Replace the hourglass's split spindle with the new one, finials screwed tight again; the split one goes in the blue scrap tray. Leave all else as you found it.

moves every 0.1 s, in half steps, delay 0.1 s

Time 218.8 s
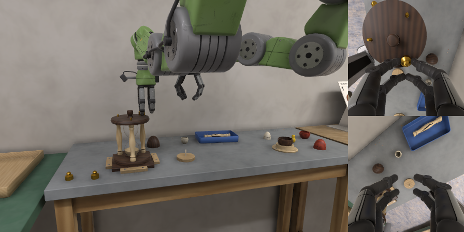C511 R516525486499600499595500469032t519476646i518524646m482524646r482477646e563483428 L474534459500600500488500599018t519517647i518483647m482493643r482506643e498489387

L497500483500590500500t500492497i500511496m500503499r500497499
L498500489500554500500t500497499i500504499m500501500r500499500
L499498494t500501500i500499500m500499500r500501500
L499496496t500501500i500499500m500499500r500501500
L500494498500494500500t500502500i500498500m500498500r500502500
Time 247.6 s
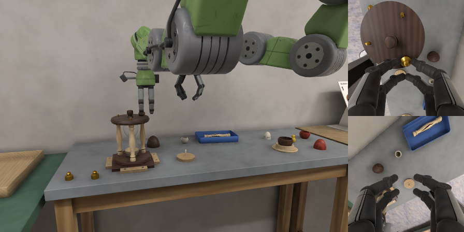C511 R516525486499600500595500469032t519476646i518524646m482524646r482477646e564482428 L474535458500600500491500600018t519516646i518482647m482493643r482505643e499487386

L501500492500530500500
L503498493500526500500
L503498493500520500500
L503500493500516500500
L503500494500510500500
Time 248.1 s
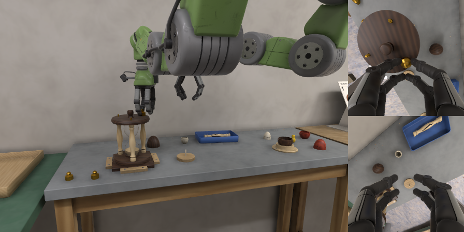C511 R516525486500600499595500469032t519476646i518524646m482524646r482477646e564482428 L474535457500600500517500599016t519516646i518484646m482493643r482505643e499488385

hold
hold
hold
hold
L505498495500512500500
L503498493500522500500i501513495
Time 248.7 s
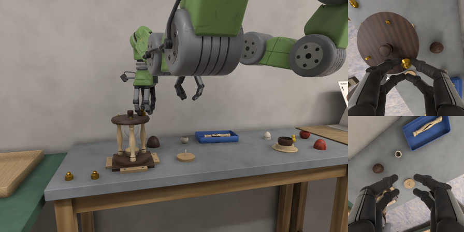C511 R516525486500600499595500469032t519476646i518524646m482524646r482477646e564482428 L474535457500600500521500598016t519516646i518484646m482493643r482505643e499489385

L504500491500526498500i501513495
L504500491500524500500i502513495
L503500493500516500500i502512495
Li502511496
Li502511496
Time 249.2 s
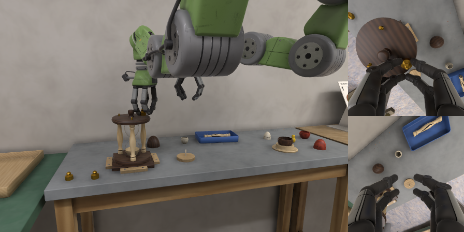C511 R516525486500600499595500469032t519476646i518524646m482524646r482477646e564482428 L473535457499600501539500592015t519516646i518485646m482493643r482505643e499490384

Li502511496
Li502511496
Li502511496
Li502511496
Li502511496
L503498496500500500500i503511496
Li503511496
Li503511495
Li503511495
Lt499491497i503510496r500496498
L505498495t500496499i501504499m500502500r500498500
L507500495t500501500i500499500m500499500r500501500
Lt500501500m500499500
L507500495498500498500t499502500i500498500m500498500r500502500
Lt499502500i500498500m500498500r500502500
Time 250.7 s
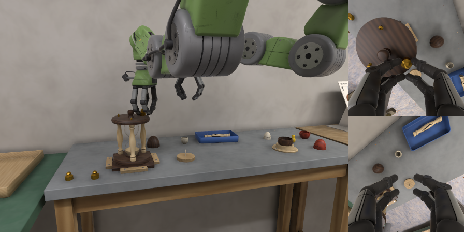C511 R516525486500600500595500469032t519476646i518524646m482524646r482477646e564482428 L473535456499600501539500592019t520518647i518483646m482491644r482507643e499490384

Lt500503499i500496499m500495500r500506500
L500486498t500506499i500493500m500489502r500513502
L500470498i500494500m500488502r500513502
L497458495t499502500i500497500m500490502r500511502
L493456493500498500500t499501500i500498500m500493501r500507501
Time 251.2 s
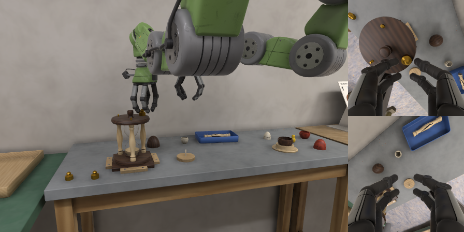C511 R516525486500600499595500469032t519476646i518524646m482524646r482477646e564482428 L474531456500600500539500592032t519525646i518476646m482481645r482518645e498488385

L481466484500494500500t500503500i500496500m500493501r500508501
L464482473500492500500
L443494459500488500500
L427498445500484500500
L421500436500482500500
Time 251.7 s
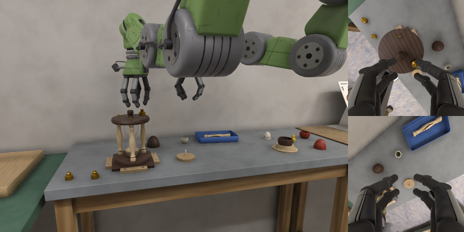C511 R516525486499600499595500469032t519476646i518524646m482524646r482477646e564482428 L465525450500600500532500595039t519528646i518473646m482473646r482527646e495484382

L420498430500480500500
L422498426500480502500
L427500423498480502500
L433504422498480500500
L437510423498478500500
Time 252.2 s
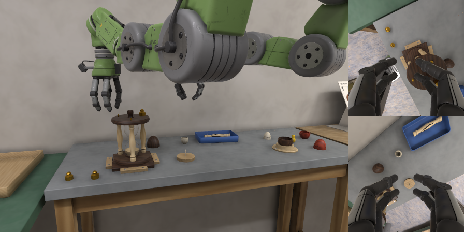C511 R516525486499600499595500469032t519476646i518524646m482524646r482477646e564482428 L444526432500600500515500599039t519528646i518472646m482473646r482527646e488486373

L446530429500474500500
L458552441500472502500
L475576459498472502500
L489590473498472502500
L499600485500472500500
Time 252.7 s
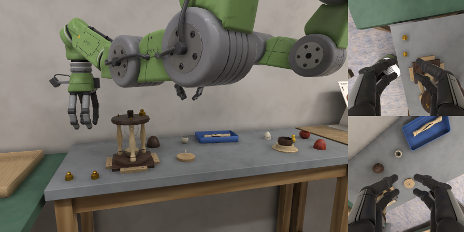C511 R516525486500600500595500469032t519476646i518524646m482524646r482477646e564482428 L433539418500600500492500600039t519528646i518472646m482473646r482527646e484493364

L501600492502472500500
L503594494502474502500
L505582495500478502500
L505560497500484502500
L504538499502490502500
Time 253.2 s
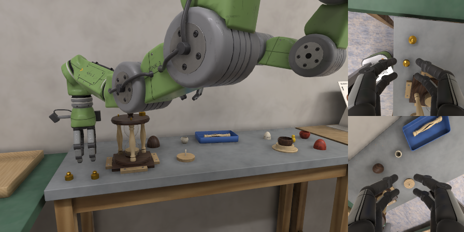C511 R516525486500600500595500469032t519476646i518524646m482524646r482477646e564482428 L433563416501600499470501595039t519528646i518472646m482473646r482527646e486505361

L502518498
L502506498
L502500498500500500500
hold
hold
hold
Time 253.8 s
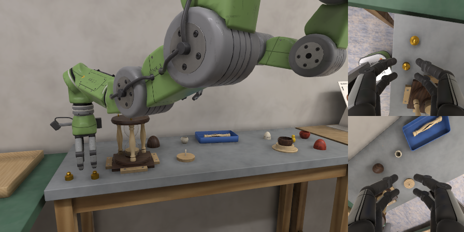C511 R516525486500600500595500469032t519476646i518524646m482524646r482477646e564482428 L433566416500600500467500594039t519528646i518472646m482473646r482527646e487507360

hold
hold
L504498501
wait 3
L500510498t500497500i500503500m500503500r500497500
L500524498i500504499m500504499r500496499
L500538498t500499500i500501500m500501500r500499500
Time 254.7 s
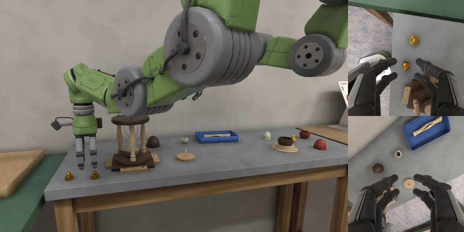C511 R516525486500600500595500469032t519476646i518524646m482524646r482477646e563482428 L433567416500600500467500594039t519527646i518473646m482473646r482527646e487508360

L500544500t500499500i500502500m500502500r500498500
L500538500t500496499i500507499m500507499r500493499
L502528498t500496501i500503501m500503501r500497501
L502512498t500491501i500508501m500507501r500492501
L502504498t500490501i500509501m500508501r500492501
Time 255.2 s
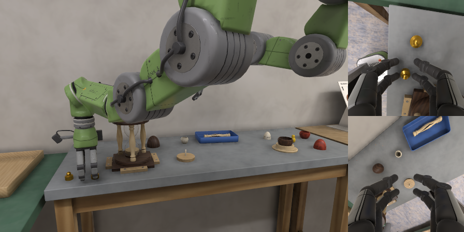C511 R516525486500600500595500469032t519476646i518524646m482524646r482477646e564482428 L432577416500600500467500594028t519523646i518479646m482479646r482521646e486510361

Lt500497499i500506499m500506499r500494499
Lt499495497i500510496m500511496r500490496
Lt499494497i500511495m500515494r500486494
Lt500494497
hold
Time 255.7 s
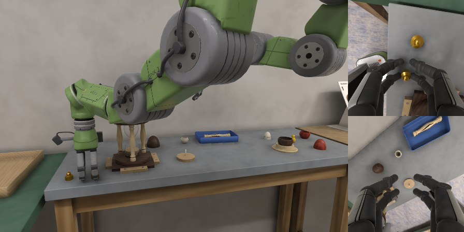C511 R516525486500600500595500469032t519476646i518524646m482524646r482477646e563482428 L433578416500600500467500594007t518513645i518490644m482483646r482517646e486510361

hold
Li500501500
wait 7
L502482498
L502464498500496500500
L503444496500484500500
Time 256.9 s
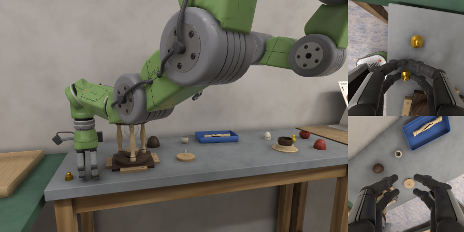C511 R516525486500600500595500469032t519476646i518524646m482524646r482477646e564482428 L433577416500600500467500594000t519510643i518495642m482483646r482517646e486510360

L503432493500470500500
L503422493500452500500
L508422491500438498500
L510420492500432498500
L510420490498430498500
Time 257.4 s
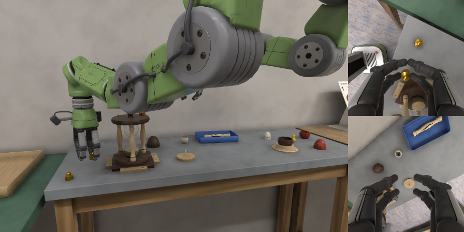C511 R516525486500600499595500469032t519476646i518524646m482524646r482477646e563482428 L433560415500600501439499579000t519510643i518495642m482483646r482517646e487505359

L510420492498430500500
L511420494498428500500
L513422496500428498500
L517424497500428498500
L524430503498424498500
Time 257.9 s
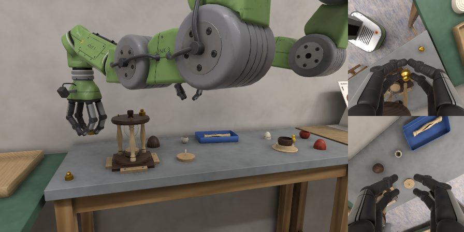C511 R516525486500600499595500469032t519476646i518524646m482524646r482477646e563482428 L436540414499600501404499528000t519510643i518495642m482483646r482517646e489493358

L533440510498420498500e506456509
L543456518498418498500e512478512
L552470526500418500500e515490515
L559484532500418500500e519496516
L563492534500418498500e519500516
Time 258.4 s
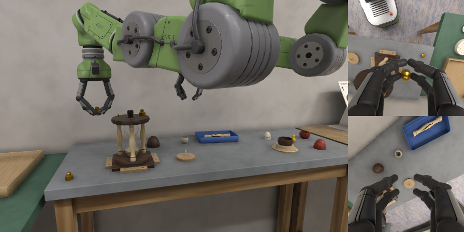C511 R516525486500600500595500469032t519476646i518524646m482524646r482477646e563482428 L444526417500600500409500459000t519510643i518495642m482483646r482517646e492484359

L565498535500418498500e519502516
L563500534500420500500e519502516
L563500534500422500500e519500516
L559498532500426498500e517500516
L548500523500436498500e512498512
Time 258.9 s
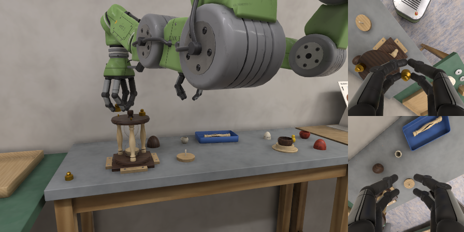C511 R516525486500600500595500469032t519476646i518524646m482524646r482477646e563482428 L460526427499600500458499409000t519510643i518495642m482483646r482517646e498485362

L535502517502450498500e508502510
L520510510502470500500e505508505
L511518504500486500500
L504514499
hold
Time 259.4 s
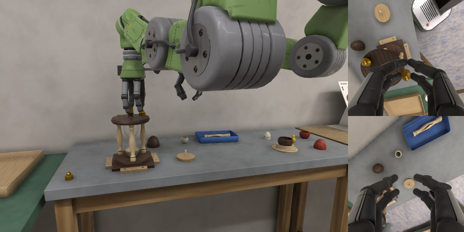C511 R516525486499600500595500469032t519476646i518524646m482524646r482477646e563483428 L468528431500600500495500400000t519510643i518495642m482483646r482517646e501486364

hold
L501498496
hold
hold
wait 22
L502504511
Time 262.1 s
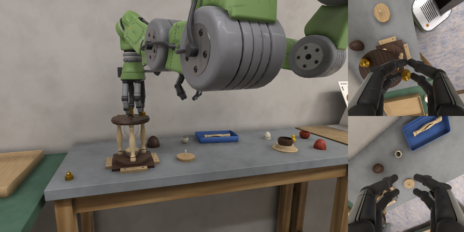C511 R516525486500600500595500469032t519476646i518524646m482524646r482477646e563483428 L468529431500600500495500400000t519510643i518495642m482483646r482517646e501486364

L501510525
L501514529
L502516523
L502518513502500500500
L502518502
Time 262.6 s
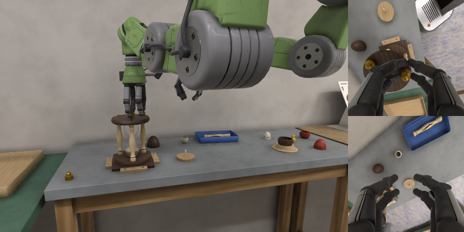C511 R516525486500600500595500469032t519476646i518524646m482524646r482477646e563483428 L468532437500600499495499400000t519510643i518495642m482483646r482517646e500487368

L503510496
hold
hold
hold
hold
hold
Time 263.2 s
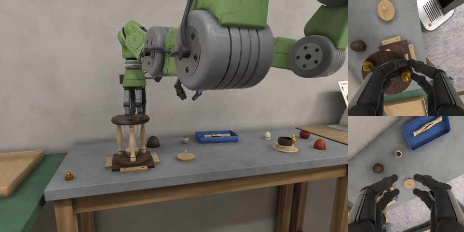C511 R516525486500600500595500469032t519476646i518524646m482524646r482477646e563483428 L468534437500600500495500400000t519510643i518495642m482483646r482517646e500489368

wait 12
L503500496500504500500
L501500492500528500500
L502498488500556500500
L499500485500586500500
L495500483500606500500
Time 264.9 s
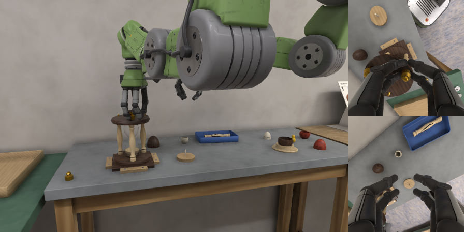C511 R516525486500600499595500469032t519476646i518524646m482524646r482477646e563483428 L468534436500600500469500405000t519510643i518495642m482483646r482517646e500490367

L491498484500618500500
L487500485500620500500e492506500
L484500489500622500500e492498500
L483500493500624502500e491498504
L482498497500622502500e491500506
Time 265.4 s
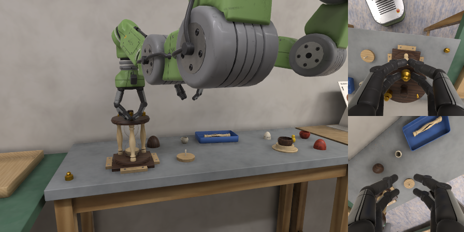C511 R516525486499600500595500469032t519476646i518524646m482524646r482477646e563482428 L465534433501600501402501480000t519510643i518495642m482483646r482517646e499493366

L484498501500618502500e488498510
L485498503500606500500
L489498506500592500500
L491498504500572502500e491502513
L495500503502552502500i500500499e494498509
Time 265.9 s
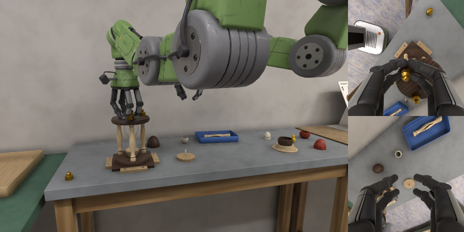C511 R516525486499600500595500469032t519476646i518524646m482524646r482477646e563482428 L461534434501600500427501568000t519510643i518495642m482483646r482517646e496493368

L498500502502528500500t500503501i500496501m500509496r500491497
Lt500508503i500489503m500501499r500499499
L500496498t500511503i500484504m500496500r500504500
L503494496500494500500i500486504m500496501r500505501
L505492495500472500500t500505501m500496500r500505500
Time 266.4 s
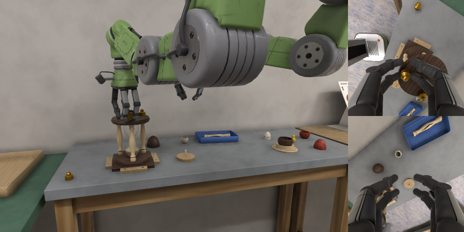C511 R516525486500600500595500469032t519476646i518524646m482524646r482477646e563482428 L460534435500600500439500580018t519519646i518484645m482480646r482519646e496493369

L510490492500442500500m500498500
L514492490500412500500r500501500
L518496489500392500500
L520498492500382500500
L519498497500378500500
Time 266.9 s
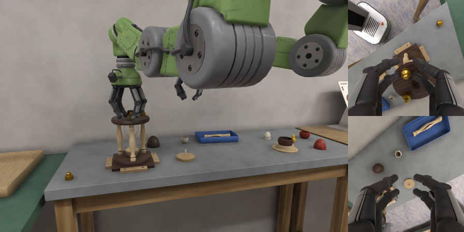C511 R516525486500600499595500469032t519476646i518524646m482524646r482477646e564482428 L463533433500600501403500523027t519522646i518478647m482478647r482522647e498489366

L518500501500376500500
L517500505500376498500e505488505
L517500507500378498500e502498511
L514502511500384498500t500498500i500503500m500503500r500497500e500498512
L510502512500394500500t500496500i500506500m500505500r500495500e500496512
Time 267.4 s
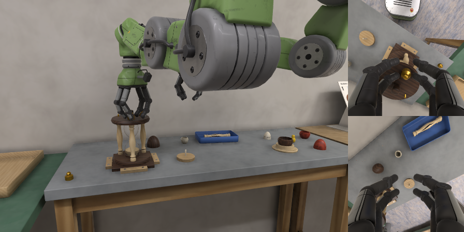C511 R516525486500600499595500469032t519476646i518524646m482524646r482477646e563483428 L467533435500600500434500425027t519522646i518478647m482478647r482522647e500485365

L506504509500410500500t500496500e498500512
L505504505500446500500t500496500i500506500m500505500r500495500e498502510
L504502501500480500500t500496500i500505500m500501500r500501500
Lt500496501r500500499
L501500496500504500500t500499500i500503499m500504499r500495499
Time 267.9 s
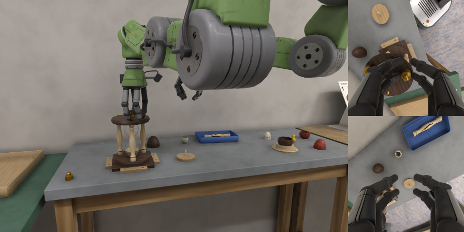C511 R516525486500600500595500469032t519476646i518524646m482524646r482477646e563482428 L468534437500600500481500402013t519515646i518486647m482482647r482520647e500485367

L499500494500530500500t500497498i500507497m500509497r500489497
L498498489500560500500t500494496i500511494m500514494r500485495
L495498485500588500500t500493497i500511495m500515494r500484494
L491498484500608500500
L488498486500618500500
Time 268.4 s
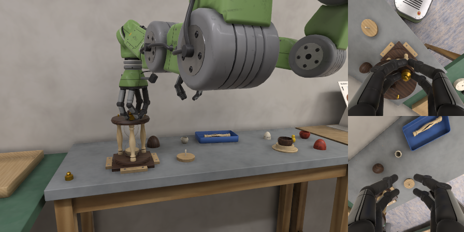C511 R516525486499600500595500469032t519476646i518524646m482524646r482477646e563482428 L467534435500600500438500421000t519509644i518496642m482483646r482518647e500487366

L486498489500622500500t500505502i500494503m500505499r500494499
L483498493500624500500
L482498497500624500500i500495502r500494498
L484500501500622500500t500498499i500502499m500511496r500489496e488508510
L485500503500616500500t500494497i500508496m500516494r500484494
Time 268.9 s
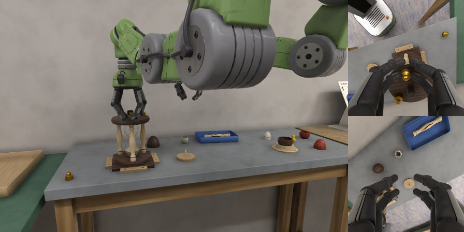C511 R516525486499600500595500469032t519476646i518524646m482524646r482477646e563482428 L463534433500600500402500519007t519514646i518491645m482482647r482518647e498492367

L487498504500606500500e490502512
L491498504502588500500m500515495r500486495e492502511
L495498503502554500500t500501500i500498500m500510496r500490496e495502507
Lt500508502i500489503m500502499r500498499
L500496498500504502500t500512503i500483504m500496500r500504500
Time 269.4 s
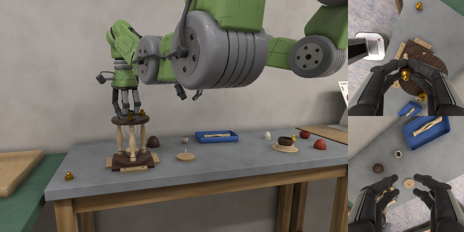C511 R516525486499600500595500469032t519476646i518524646m482524646r482477646e563483428 L460534435501600500439500580000t519510644i518495642m482483647r482517646e496493369

L501494496500496502500i500484504m500496500r500505500
L505492495500470500500i500490502m500496500r500505500
L508492491500440500500r500503500
L512494490500412500500m500499500r500501500
L516498491500392500500
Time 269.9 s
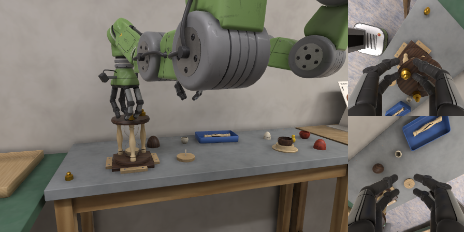C511 R516525486500600499595500469032t519476646i518524646m482524646r482477646e563483428 L461533434500600500420500560027t519521646i518479647m482478647r482523646e496491368

L520500492500382500500r500499500
L521498496500378500500
L520498502500376500500e507480497
L517500505500376498500e503490505
L517500509500380498500e503496507
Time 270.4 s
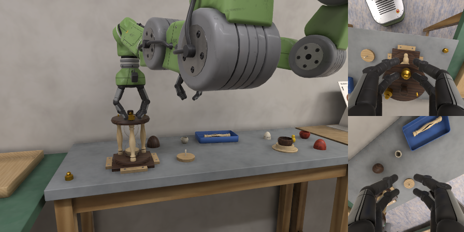C511 R516525486500600500595500469032t519476646i518524646m482524646r482477646e563482428 L466533433500600500409500458027t519522647i518478647m482478647r482522646e499485365

L514502511500384500500t500497500i500503500m500503500r500498500e502498511
L510502510500394500500t500495500i500505500m500505500r500495500e500496510
L506504509500410500500m500505500e498500510
L503504505500446500500t500495500i500505500m500505500r500495500e499504508
Lt500495500i500505500m500506500r500501500
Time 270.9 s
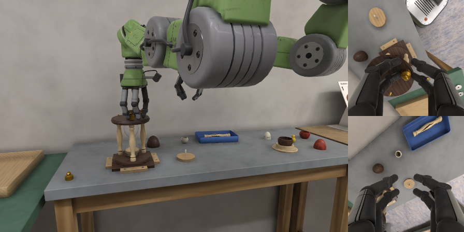C511 R516525486500600500595500469032t519476646i518524646m482524646r482477646e563482428 L468534436500600500478500402018t519517647i518482647m482482647r482519647e500485367

Lt500499499i500503499m500504499r500497499
Lt500497498i500506497m500508496r500492497
Lt500494497i500510495m500513494r500486495
Lt500493497i500510495m500514494r500485494
Li500507497r500486495
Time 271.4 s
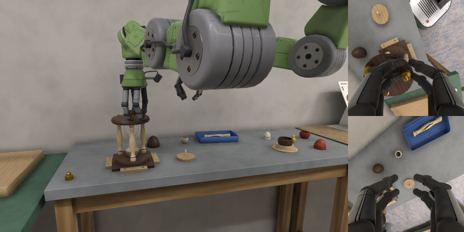C511 R516525486499600500595500469032t519476646i518524646m482524646r482477646e563482428 L468534437500600500481500402003t519510644i518492643m482483646r482518646e500485367

Li500503499
hold
Lt500505502i500493503m500504499r500496499
hold
Lt500503501i500496502m500507498r500493498
L501498496t500497499i500504499m500512496r500488496
Lt500495498i500508497m500515494r500486495
